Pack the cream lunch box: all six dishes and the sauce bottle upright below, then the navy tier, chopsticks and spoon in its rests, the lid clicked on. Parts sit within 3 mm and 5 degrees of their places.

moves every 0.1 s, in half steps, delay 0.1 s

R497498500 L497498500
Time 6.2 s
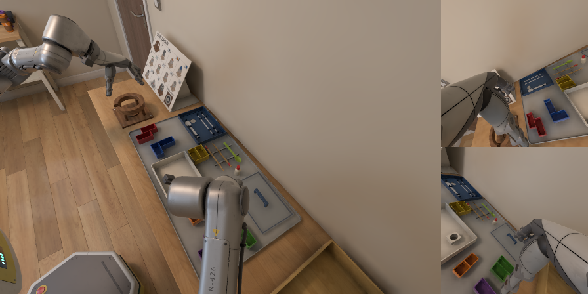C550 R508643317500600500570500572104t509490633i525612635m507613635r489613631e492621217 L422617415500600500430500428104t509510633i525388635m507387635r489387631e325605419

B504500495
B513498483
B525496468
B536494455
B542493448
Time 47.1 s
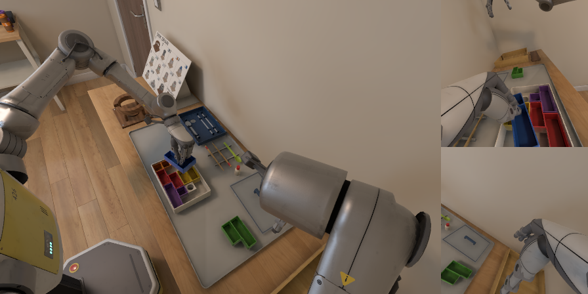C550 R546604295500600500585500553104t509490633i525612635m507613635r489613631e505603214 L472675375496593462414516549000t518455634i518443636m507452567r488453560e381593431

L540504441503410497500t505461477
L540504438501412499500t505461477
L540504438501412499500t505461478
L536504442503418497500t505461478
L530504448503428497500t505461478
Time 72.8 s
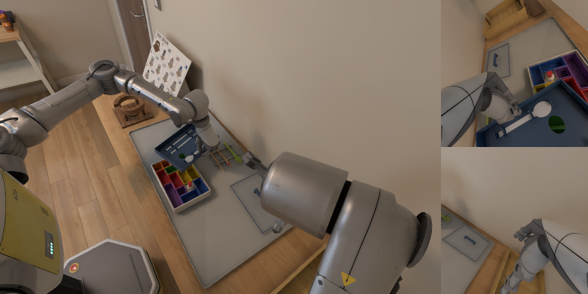C550 R546604295500600500585500553104t509490633i525612635m507613635r489613631e505603214 L492674387475595516420470552000t518456634i518442635m507451568r489454560e404613425

L504498482501430499500t505460477
L497498483500430500500t505460477
L490498484500430500500t505460477
L482498484500430500500t505460477
L478498483500432500500t505460477
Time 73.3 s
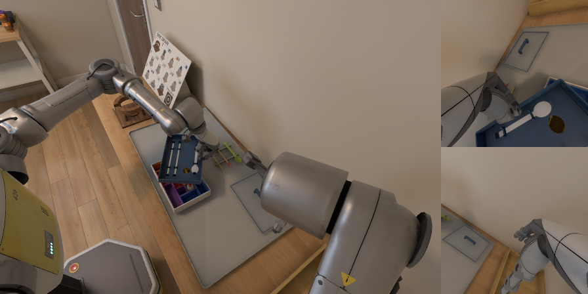C550 R546604295500600500585500553104t509490633i525612635m507613635r489613631e505603214 L492674381471596497405471492000t518456634i518442635m507451568r489454560e404612424

L473498484500436500500t505460477e509494494
L475498486501442501500t505460477e510490493
L479496490501460501500t505460477
L486498494499480501500t505460477
L493498499499492501500t505460477
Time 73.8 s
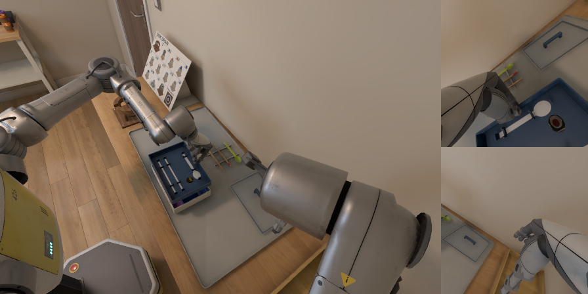C550 R546604295500600500585500553104t509490633i525612635m507613635r489613631e505603214 L487674377476596485419471448000t518456634i518443635m507451568r489454560e404610424

Lt505460477
Lt505460477
Lt505460477
L497498500t505460477
L497504500t505460477
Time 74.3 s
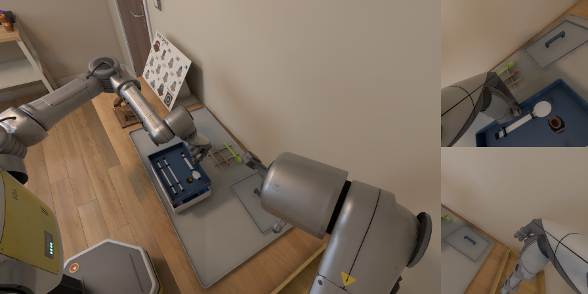C550 R546604295500600500585500553104t509490633i525612635m507613635r489613631e505603214 L487674377476596484420471447000t518456634i518443635m507451568r489454560e404610424

L497512500500502503500t505460477
L499516501501504501500t505460477
L499516501501504499500t505460477
L497520500t505460477
L497524500t505460477
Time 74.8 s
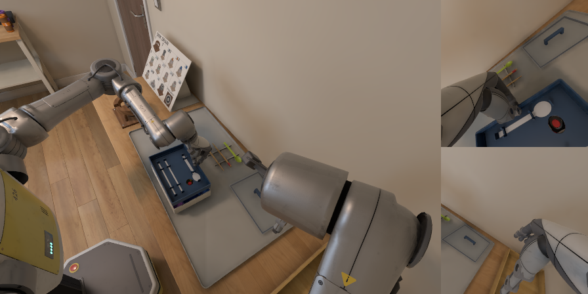C550 R546604295500600500585500553104t509490633i525612635m507613635r489613631e505603214 L487679377476596485419472448000t518456634i518443635m507451568r489454560e405612424

L497524500t505460477
L497518500t505460477
L497512500t504460477
L496510501t503469484i506530483
L496506501t501489496i502511496
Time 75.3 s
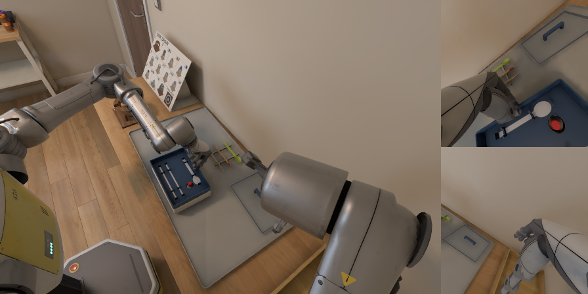C550 R546604295500600500585500553104t509490633i525612635m507613635r489613631e505603214 L487684377476596485419472448000t518456634i518443635m507451568r489454560e405616424

L497502500t500501500i500499500
L497500500
hold
Lt500500499i500500499
Lt500502499i500498499
Lt499507500i499493500m500501503r500501503
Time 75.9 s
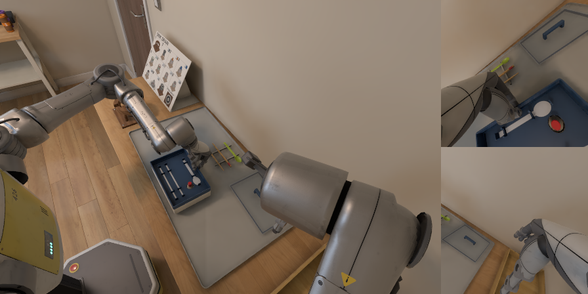C550 R546604295500600500585500553104t509490633i525612635m507613635r489613631e505603214 L487685377476596485419471449000t517458634i518440635m507451568r489454560e405617424

Lt499509500i499491500m500502505r500502506
Lt499506501i499494501m500501508r500503507
L499492501i500499500r500502507
L499478501501500499500i500501500m500499504
L508466509508502500500t500499500m500500502r500500503
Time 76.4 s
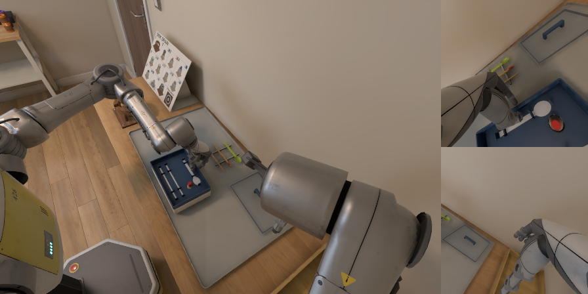C550 R546604295500600500585500553104t509490633i525612635m507613635r489613631e505603214 L487685377475596485419471449008t516467634i517431635m507453576r489457568e405617424

L529460524520504500500m500500502e527464479
L555472541535506499500t501498500i500502500m500500503r500500501
L580502559551508498500t500494499i500504499
L594528570558510499500t500499500i499500500
L593544569558510499500t500498500i500501500e577528430
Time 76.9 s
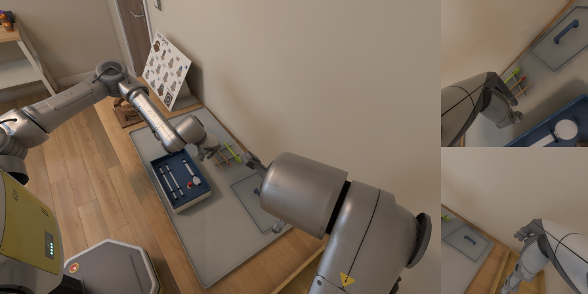C550 R546604295500600500585500553104t509490633i525612635m507613635r489613631e505603215 L498679387476597510417485447004t516464634i517434635m507453579r489457571e414611417

L572542556551508498500t500492497i501508498m500500498r500499499
L544528536533506496500t500501500i500500501m499500500r500500501
L520512517517504497500i500498501r500500501
hold
L499502501503502497500m500500501
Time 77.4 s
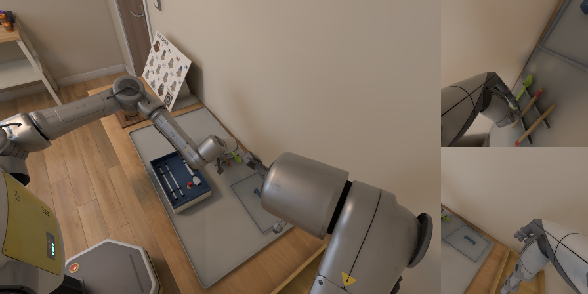C550 R546604295500600500585500553104t509490633i525612635m507613635r489613631e505604215 L516687400477587544414503449001t517462634i517436635m506453580r489457571e427617404

hold
hold
L497510500
L497520500
L497526500
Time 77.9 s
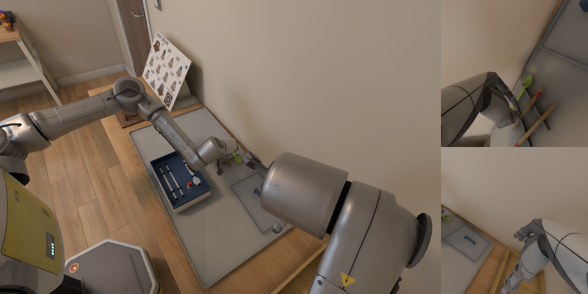C550 R546604295500600500585500553104t509490633i525612635m507613635r489613631e505604215 L516689401479586546413505450004t516464634i517435636m506453581r489457572e427618404

L497524500
L497520500e504514493
L497514500t500499500i500502500e504508493
L497506500t501496500i500505500
L497504500i500505500
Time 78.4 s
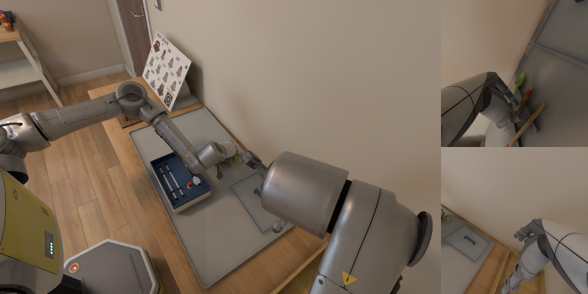C550 R546604295500600500585500553104t509490633i525612635m507613635r489613631e505603214 L516695401479586546413505450004t516464634i517435636m506453581r489457572e428621403

Lt501496500i501506500
Lt501496500i501506500
Lt500498500
Lt501486495i502516493m500500498r500500498
L496496501t504471486i506530483m500500496r500500497
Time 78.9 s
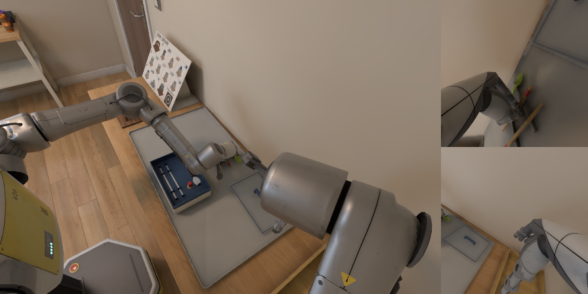C550 R546604295500600500585500553104t509490633i525612635m507613635r489613631e505603214 L516695400479586546413505450000t517460635i518441637m506453580r489457572e428622403

L492486497499506499500t506459477i509538474r500500497
L485470493499516499500t505460478i508537476m500500497r500500497
L468442484501540496500t505461478i508538476m500500497r500500497
L449420474501564493500t505461478m500500497r500500497e419436577
L434422467499582493500t505461478m500500497r500500497e390436588
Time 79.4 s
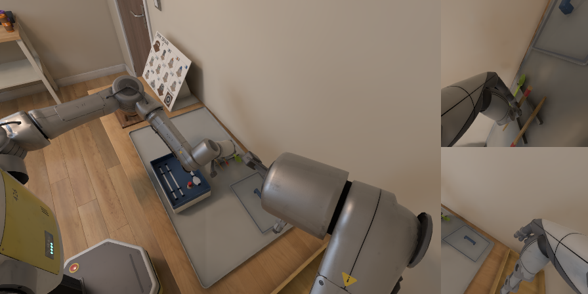C550 R546604295500600500585500553104t509490633i525612635m507613635r489613631e505603214 L513689399487586549407506464000t517458633i518443635m507452576r489457567e423617409

L428438464496590493500t505462479i508539475m500500497r500499497e376454585
L427466465496592493500t505462479m500500497r500499497e375484575
L428488467496594493500t505462479m500500497r500499497e379500563
L428502467493594493500t505462478m500500497r500499498e391502546
L430504468492594494500t505462478m500499497r500499498
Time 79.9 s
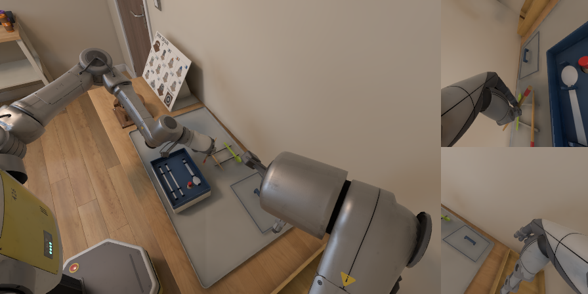C550 R546604295500600500585500553104t509490633i525612635m507613635r489613631e505603214 L497676389532586540410513542000t517457633i518442635m507452571r489456562e392607430

L432504468492594497500t505462478r500498499
L437502470489596497500t505462479
L438500471489594497500t505462479
L439500473489594500500t505462479
L441502471491596503500t505462479
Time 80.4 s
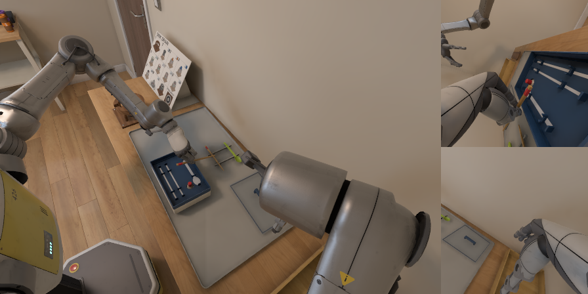C550 R546604295500600500585500553104t509490633i525612635m507613635r489613631e505603214 L481676379553585495475521594000t517457633i518442635m507451568r489453560e378597433

L441504471491596506500t505462479
L442504470493594507500t505462479
L445502467493594507500t505462479e589530465
L451502467496588507500t505462479e591534461
L456504470496578507500t505462479e584524457
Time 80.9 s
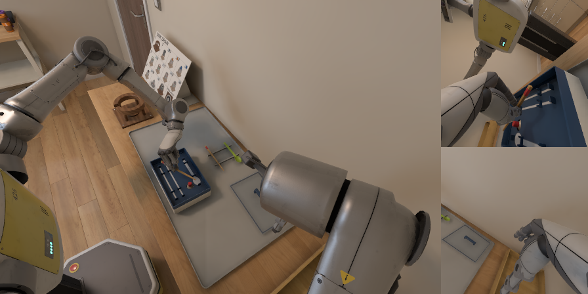C550 R546604295500600500585500553104t509490633i525612635m507613635r489613631e505603214 L464677369526584452554528579000t517457633i518442635m507451568r489453560e396596426

L470502479497554506500t505462479
L485500487500530506500t505462479
L492500494500514503500t505462479
Lt505462479
Lt505462479
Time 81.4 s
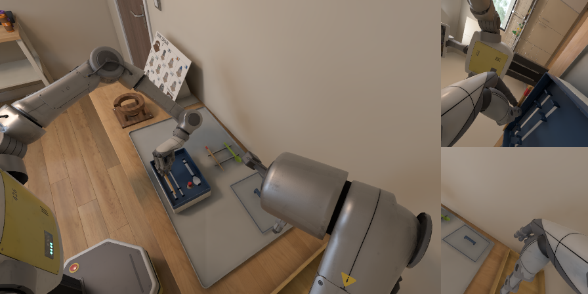C550 R546604295500600500585500553104t509490633i525612635m507613635r489613631e505603214 L457678364501583444581532549000t517457633i518442635m507451568r489453561e409599419

L497498500t505462479
L497500500t505462479
L500506500501498501500t505462479
L500516500504498501500t505462479
L499522501t505462479
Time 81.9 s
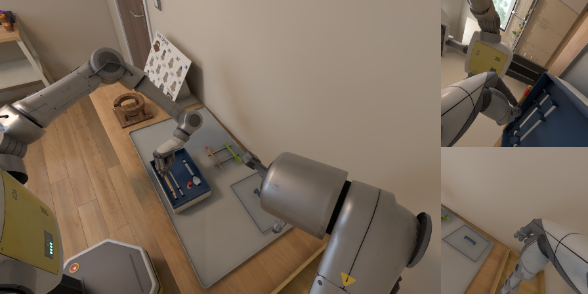C550 R546604295500600500585500553104t509490633i525612635m507613635r489613631e505603214 L457679364500583445581533549000t517457633i518442635m507451568r489453561e409599419

L497524500t505462479
L497518500t505462479
L497512500t505462479
L497508500t505462479
Lt503471486i506531483
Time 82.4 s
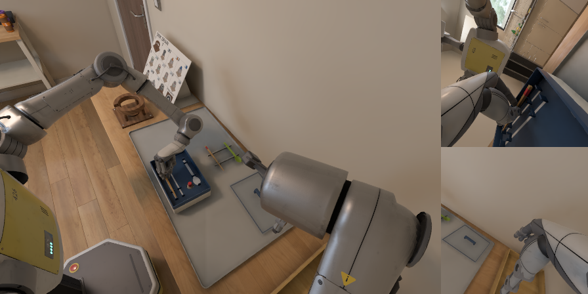C550 R546604295500600500585500553104t509490633i525612635m507613635r489613631e505603214 L457684364500584446581532550000t517457633i518442635m507451568r489453561e410603419

Lt501490497i502511496
Lt500501500i500499500
hold
hold
Lt500500499i500500499
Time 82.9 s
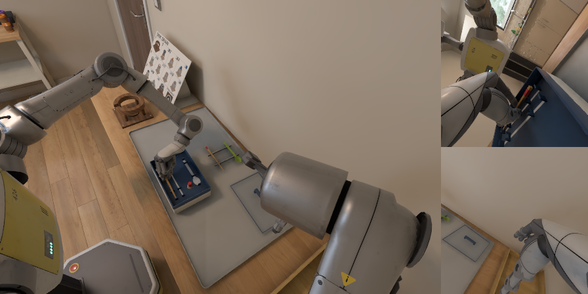C550 R546604295500600500585500553104t509490633i525612635m507613635r489613631e505603214 L457684364500584446581532550000t517460634i518440636m507451568r489453561e411603419

Lt500502499i500498499
Lt499504499i499496499
Li499496500
Lt499502501m500500502r500501503
Lm500499504r500502506
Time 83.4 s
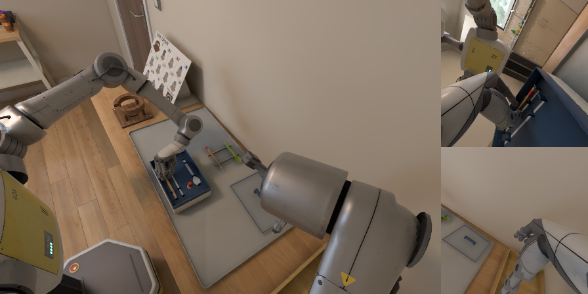C550 R546604295500600500585500553104t509490633i525612635m507613635r489613631e505603214 L457684364500584446581532550003t516463633i517436635m507451568r489453561e411603419

Lm500501505r500503507
Lm500502508r500502507
hold
Lm500499504r500500503
Lm500500502
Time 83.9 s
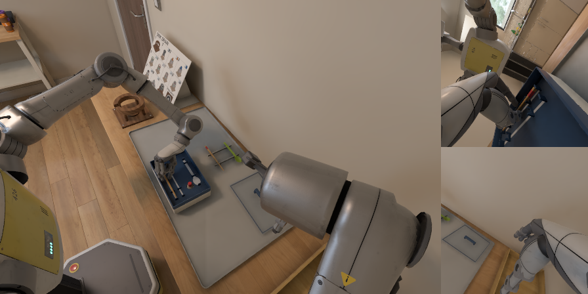C550 R546604295500600500585500553104t509490633i525612635m507613635r489613631e505603214 L457684364500584446581532550003t516464634i517435635m507453577r489457570e411603419

Lm500500502
L499498501t500501500i500499500m500500502
L500486503500494500500m500500502
L504472507501482501500
L514462517507460501500
L525460528511438503500e440460528
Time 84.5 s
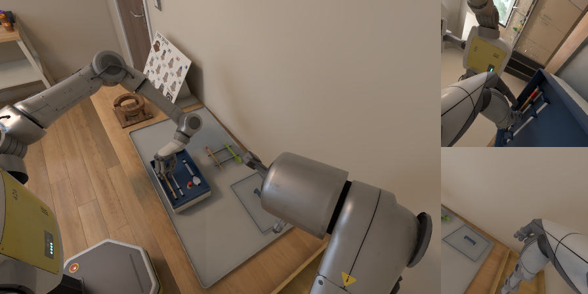C550 R546604295500600500585500553104t509490633i525612635m507613635r489613631e505603214 L458682364503584446577532555005t516464634i517434635m507453580r489457571e408601420

L532472533513420507500e432464531
L536488534511412509500e430472529
L541496536511410509500e433480526
L544498536511408511500
L544496536508408514500
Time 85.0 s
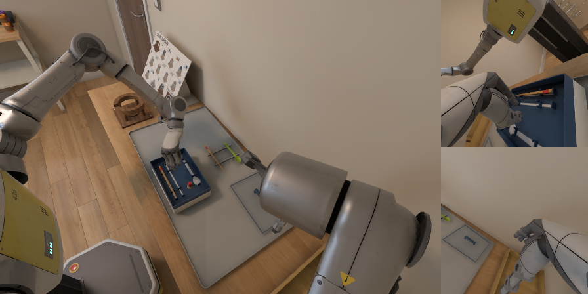C550 R546604295500600500585500553104t509490633i525612635m507613635r489613631e505603214 L468677373528591468520527594005t516465634i517434635m507453580r489457571e391592427

L544496536506408514500
L546496536503408514500
L549496536501408513500
L548496537500408514500
L548498537497408514500
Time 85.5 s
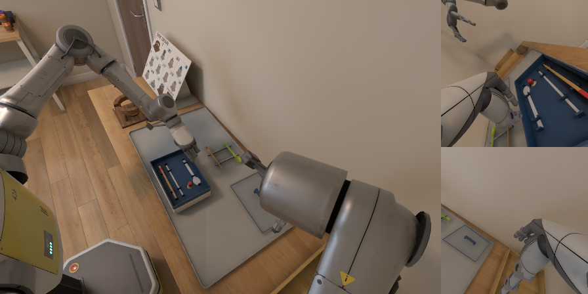C550 R546604295500600500585500553104t509490633i525612635m507613635r489613631e505603214 L482677384527596497439519577005t516465634i517434635m507453580r489457571e383588429

L548498537493408513500
L549498539491408511500
L548500540490408510500
L548506540491410508500
L545530537491416506500e575522468
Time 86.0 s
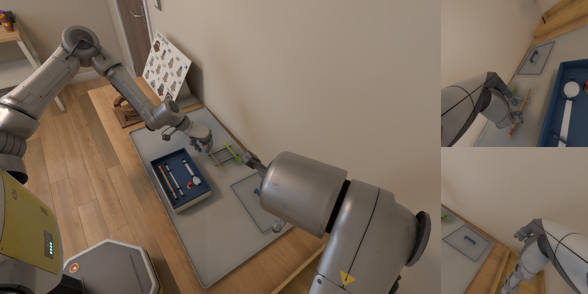C550 R546604295500600500585500553104t509490633i525612635m507613635r489613631e505603214 L494677395511599506401511503005t516465634i517434635m507453580r489457571e392587425

L539550531491426503500e572536471
L525550523493448501500
L511536511497472500500
L503518503500488500500
L499504501501496499500
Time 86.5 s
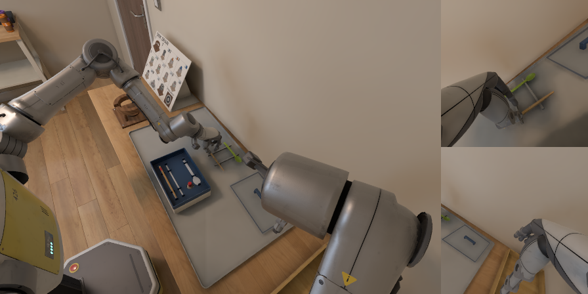C550 R546604295500600500585500553104t509490633i525612635m507613635r489613631e505603214 L503687402504600502414504449005t516465634i517434635m507453580r489457571e406594420

hold
hold
L499510501
L500520500
L499524499
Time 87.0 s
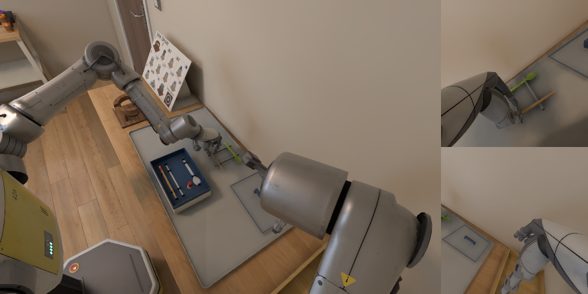C550 R546604295500600500585500553104t509490633i525612635m507613635r489613631e505603214 L503689402504600502415505448005t516465634i517434635m507453580r489457571e407596419

L497522500
L496516501
L497510503
L499506501t501496500i500503500
hold
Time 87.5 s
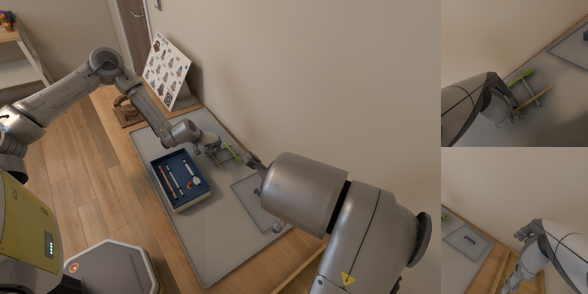C550 R546604295500600500585500553104t509490633i525612635m507613635r489613631e505603214 L503694402504600503415505448005t516465634i517434635m507453580r489457571e408600420

L497500500i500504500
Lt500497500i500504500
Li500504500
Lt500497500i500504500
L497496500t500501500i500501500
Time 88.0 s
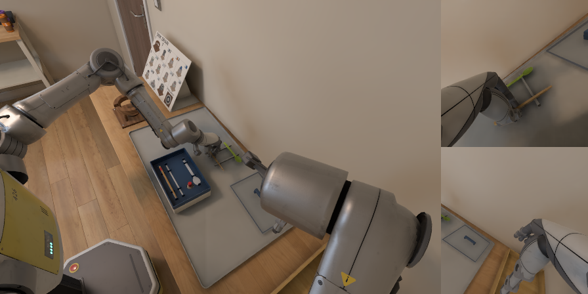C550 R546604295500600500585500553104t509490633i525612635m507613635r489613631e505603214 L503695402504600503415505448000t517460634i517439635m507453580r489457571e408601420

L496486499t501486495i502515494m500500498r500500499
L492472494t503470486i506529484m500500496r500500497e500478494
L475444480t505460478i508537476e489452494
L452424460499498504500t505461478i508536477m500500497r500500497
L424430434496500507500t505461478i508535478m500500497r500500497
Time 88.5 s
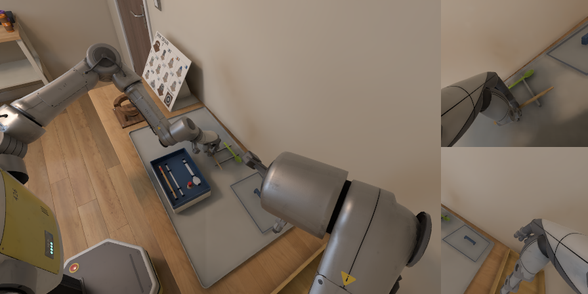C550 R546604295500600500585500553104t509490633i525612635m507613635r489613631e505603214 L501689400505600503415505448000t517458633i518443634m507453577r489456569e406595420

L405452417496500507500t505462479m500500497r500500497e470448498
L396476409496500510500t505462479m500500497r500500497e482462496
L396492409494500511500t505462479m500500497r500499497e493474493
L400500413496500510500t505462479m500500497r500499497e500482492
L412502424496500510500t505462479m500500497r500499497e507488490
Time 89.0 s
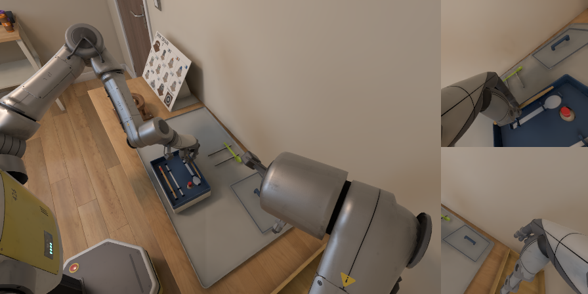C550 R546604295500600500585500553104t509490633i525612635m507613635r489613631e505603214 L477678379499600499415498447000t517458633i518443634m507453573r489456564e399583420

L438500446t505462479m500500497r500499498
L465500470t505462479m500499497
Lt505462479r500498499
L494500497t505462479
L497500500499500501500t505462479
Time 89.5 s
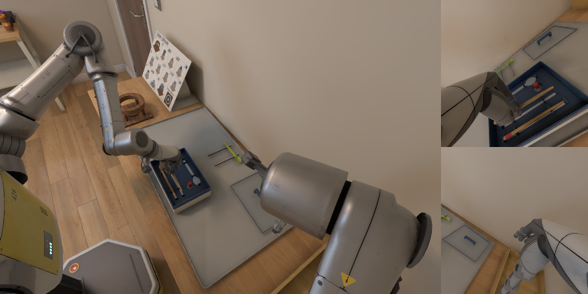C550 R546604295500600500585500553104t509490633i525612635m507613635r489613631e505603214 L463678367495600497415494447000t517458633i518443634m507452568r489454561e400581418

Lt505462479
L497500500t505462479
L496506499500496503500t505462479
L496516499500494503500t505462479
L497522500t505462479
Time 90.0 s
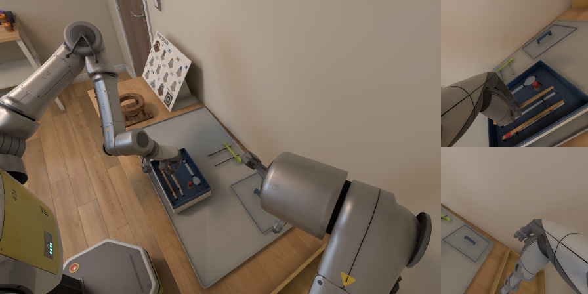C550 R546604295500600500585500553104t509490633i525612635m507613635r489613631e505603214 L463679367493600497416493446000t517458633i518443634m507452568r489453560e400581418

L499524501500498500500t505462479
L497520500t505462479
L496514501t505462479
L496506501t505462479
L497504500t504470486i506528485
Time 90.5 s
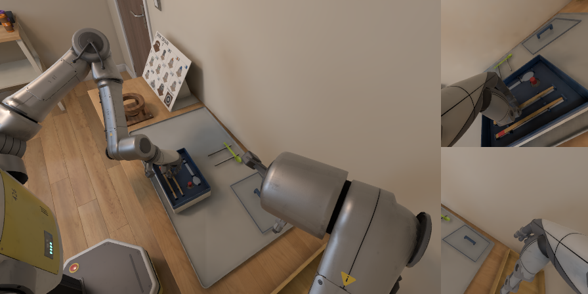C550 R546604295500600500585500553104t509490633i525612635m507613635r489613631e505603214 L463685367493600497417492445000t517458633i518443634m507452568r489453560e403586418

Lt501489496i502510496
L497500500t500501500i500500499
Li500499500
Lt500501500
hold
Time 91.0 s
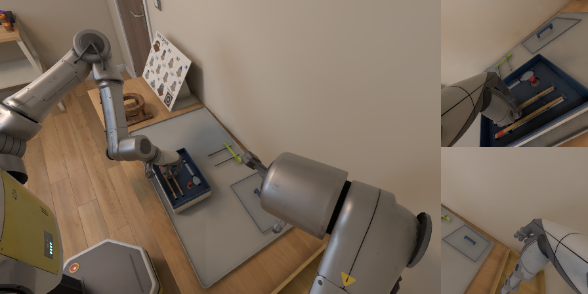C550 R546604295500600500585500553104t509490633i525612635m507613635r489613631e505603214 L463685367493600497417492445000t517460634i518440635m507452568r489453560e403587419

Lt500502500i500498500
Lt500502499i500498499
Lt500502499
Lt500502500m500500502r500501503
Li499498501m500500504r500501505
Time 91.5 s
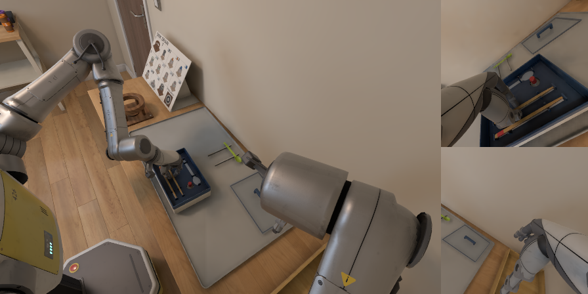C550 R546604295500600500585500553104t509490633i525612635m507613635r489613631e505603214 L463685367493600497417492445001t517462633i518438634m507452568r489453560e403587419

Lt500501501i499498501m500501505r500501506
Li499498501m500501508r500501506
Lr500501505
Lm500499504r500502504
L497496500m500500502
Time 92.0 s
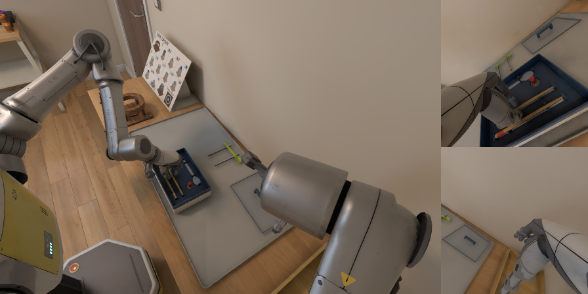C550 R546604295500600500585500553104t509490633i525612635m507613635r489613631e505603214 L463685367493600497417492445003t516463634i517435635m507453577r489455569e403587419

L499486501m500500502e497484494
L504472504r500500501
L521462516501500499500m499500502
L542460531501500496500t500503500i500497500
L570474549501502496500
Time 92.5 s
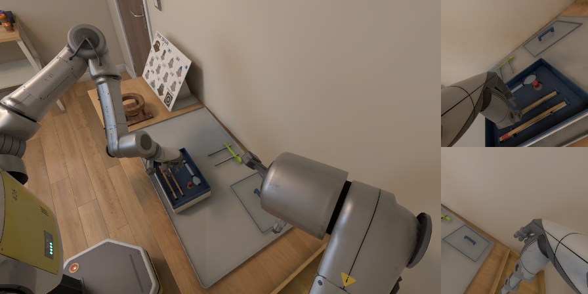C550 R546604295500600500585500553104t509490633i525612635m507613635r489613631e505603214 L465680368493600497417493445003t516463634i517435635m507453580r489456571e402582418

L591490562503502494500e513506496
L601498569503502494500e523514492
L603498570504502493500e528522492
L603498570503502492500e534526489
L603498570503502492500e538528485
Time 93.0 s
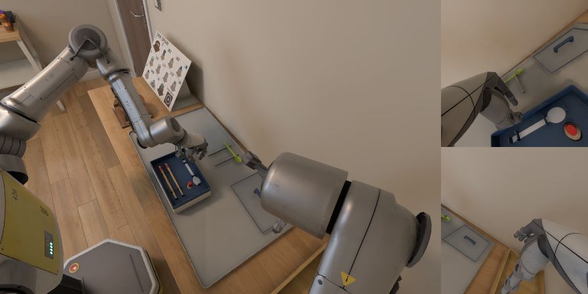C550 R546604295500600500585500553104t509490633i525612635m507613635r489613631e505603214 L490677384497600499416497446007t516466634i517433635m506453581r489456571e404583416

L604500572504502490500e544536482
L603506570504500490500e550546479
L596526566504500493500e555560476
L583548556504502493500e553572476
L556548540e541566482
